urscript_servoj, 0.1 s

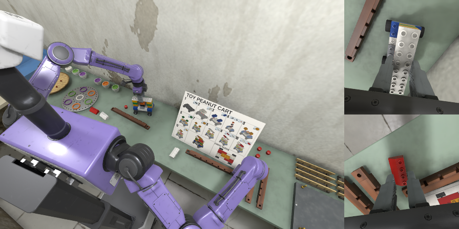R joints 137 135 57 101 -77 -123 41, 236 -642 60, 1 1 -100, 43 90 1, 23. L joints 118 2 43 81 -30 -66 -6, 526 12 122, 1 0 -100, 98 21 1, 31. Torso joints 762. Base. Camera -83 -431 896, 57 22 -79, 35 -94 0
servoj([2.3949, 2.3617, 0.9987, 1.7611, -1.3465, -2.1519, 0.7125]) # right
rq_move(194) # right
servoj([2.0619, 0.0262, 0.7553, 1.4073, -0.5168, -1.1522, -0.1074]) # left
rq_move(171) # left
set_torso([0.762])
set_base([0.000, 0.000, 0.0000])

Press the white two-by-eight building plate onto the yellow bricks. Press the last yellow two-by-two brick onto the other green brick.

servoj([2.3749, 2.3610, 0.9440, 1.7312, -1.4187, -2.0292, 0.6443]) # right
servoj([2.0607, 0.0327, 0.7565, 1.4133, -0.5153, -1.1556, -0.1167]) # left
rq_move(199) # left
set_torso([0.761])
set_base([0.000, 0.000, -0.0001])
